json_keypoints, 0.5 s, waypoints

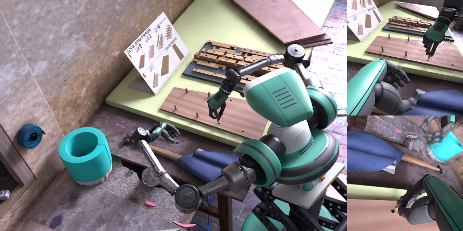R 488 30 105, 1 -1 -100, 20 98 0, 0, tips 15 39 124, 24 50 126, 6 55 126, -10 42 59, -21 41 54. L 499 295 172, -48 -46 -75, -70 71 1, 31, tips 15 -24 124, 22 -70 126, 4 -70 125, -13 -71 121, -27 -72 109. Base. Camera -406 944 1445, 57 -41 -71, -68 -73 -12
{"right": {"points": [486.7, 30.6, 225.3, 485.8, 20.0, 105.4, 489.8, 39.6, 105.3], "thumb": [15.1, 38.6, 124.4], "index": [23.6, 50.1, 125.6], "middle": [5.9, 55.0, 126.1], "ring": [-10.0, 42.0, 58.9], "little": [-21.4, 40.6, 53.6]}, "left": {"points": [556.2, 350.0, 261.7, 481.0, 312.9, 172.1, 516.9, 276.5, 171.6], "thumb": [14.8, -23.7, 124.4], "index": [21.5, -69.5, 125.9], "middle": [3.6, -70.2, 125.1], "ring": [-13.0, -70.6, 121.2], "little": [-27.1, -72.4, 109.0]}, "base": [0.0, 0.0, 0.000]}

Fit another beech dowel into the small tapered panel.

{"right": {"points": [487.4, 28.4, 221.5, 486.6, 17.8, 101.6, 490.6, 37.4, 101.5], "thumb": [16.0, 44.9, 122.2], "index": [23.6, 51.0, 125.9], "middle": [5.6, 49.5, 123.3], "ring": [-10.1, 42.1, 59.2], "little": [-20.8, 40.4, 54.0]}, "left": {"points": [556.1, 349.9, 261.7, 480.8, 313.0, 172.1, 517.0, 276.3, 171.6], "thumb": [14.9, -23.9, 124.4], "middle": [3.3, -70.4, 125.2], "ring": [-13.0, -71.5, 121.2], "little": [-27.2, -72.7, 109.0]}}
